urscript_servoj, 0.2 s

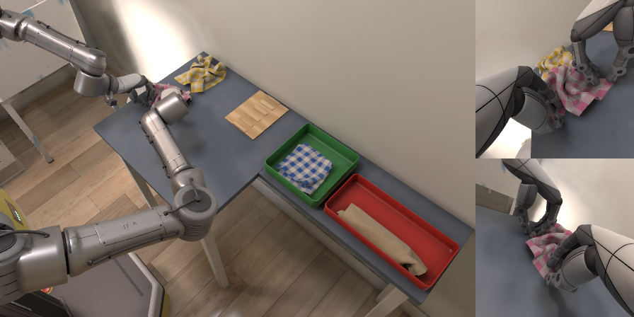R joints 62 28 -69 95 52 -42 26, 656 112 19, 4 21 -98, 53 83 20, 10, tips 16 38 134, 25 64 135, 6 64 135, -11 64 131. L joints 77 66 -90 113 -149 54 -85, 635 219 19, 21 -8 -97, -98 -2 -21, 10, tips 16 -37 134, 25 -64 136, 6 -64 135, -11 -64 131. Torso joints 628. Base. Camera 293 -709 968, 34 45 -83, 73 -68 -7
servoj([1.0781, 0.4913, -1.2064, 1.6624, 0.8999, -0.7313, 0.4599]) # right
rq_move(231) # right
set_thumb([0.016, 0.038, 0.134]) # right
set_index([0.025, 0.064, 0.135]) # right
set_middle([0.006, 0.064, 0.135]) # right
set_ring([-0.011, 0.064, 0.131]) # right
servoj([1.3379, 1.1441, -1.5794, 1.9743, -2.6091, 0.9353, -1.4902]) # left
rq_move(229) # left
set_thumb([0.016, -0.037, 0.134]) # left
set_index([0.025, -0.064, 0.136]) # left
set_middle([0.006, -0.064, 0.135]) # left
set_ring([-0.011, -0.064, 0.131]) # left
set_torso([0.628])
set_base([0.000, 0.000, 0.0000])

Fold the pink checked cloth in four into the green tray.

servoj([1.0734, 0.4906, -1.2086, 1.6585, 0.8976, -0.7280, 0.4579]) # right
rq_move(212) # right
set_thumb([0.015, 0.030, 0.136]) # right
set_middle([0.007, 0.064, 0.135]) # right
servoj([1.3426, 1.1564, -1.5832, 1.9721, -2.6050, 0.9003, -1.5113]) # left
rq_move(243) # left
set_thumb([0.017, -0.043, 0.133]) # left
set_index([0.024, -0.059, 0.134]) # left
set_middle([0.006, -0.062, 0.135]) # left
set_ring([-0.011, -0.059, 0.131]) # left
set_base([0.000, 0.000, 0.0002])
